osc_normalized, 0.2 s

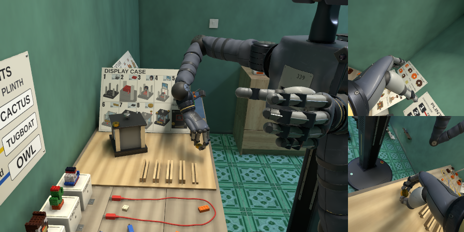R 319 -216 64, 0 0 -100, -33 94 0, 18, tips 15 29 124, 24 61 125, 6 63 125, -10 42 56, -22 42 51. L 517 365 480, 95 -28 14, -25 -95 -21, 96, tips 15 12 123, 21 -106 124, 4 -106 125, -13 -107 122, -28 -104 102. Base. Camera 744 668 608, -31 -86 -40, -94 33 3

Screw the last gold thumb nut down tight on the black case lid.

[0.000, 0.000, 0.000, 0.000, 0.000, 0.000, 0.93, 0.000, 0.000, 0.000, 0.000, 0.000, 0.000, 0.000, 0.000, 0.000, 0.000, 0.000, 0.000, 0.000, 0.000, 0.000, 0.000, 0.000, 0.000, 0.000, 0.000, 0.000, -1.00, 0.000, 0.000, 0.000, 0.000, 0.000, 0.000, 0.000, 0.000, 0.000, 0.000, 0.000, 0.000, 0.000, 0.000, 0.000, 0.000, 0.000, -0.138]
